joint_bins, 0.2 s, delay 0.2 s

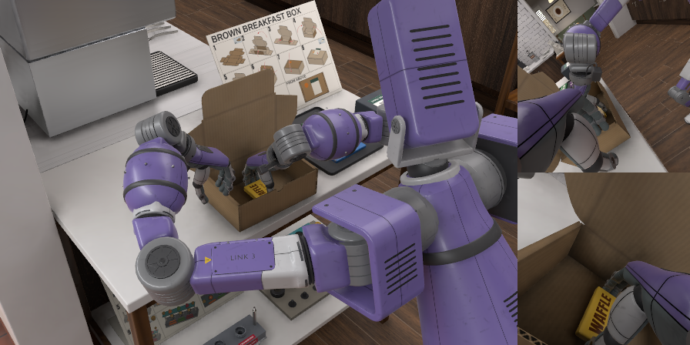R joints 107 13 -81 102 40 -94 82, 533 61 881, 0 0 -100, 100 0 0, 75, tips 15 3 125, 21 92 125, 4 93 125, -13 93 121. L joints 106 61 -56 98 115 -89 -51, 475 226 992, 0 0 -100, 0 100 0, 36, tips 15 -21 124, 21 -72 125, 4 -73 125, -12 -73 121. Torso joints 352. Base. Camera -370 709 1783, 65 -46 -60, -59 -81 -2

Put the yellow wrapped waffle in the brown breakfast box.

128 128 128 128 128 128 128 161 128 124 128 127 130 128 128 128 128 128 128 128 128 128 128 128 128 128 128 97 128 128 128 128 128 128 128 128 128 128 128 128 128 128 128 128
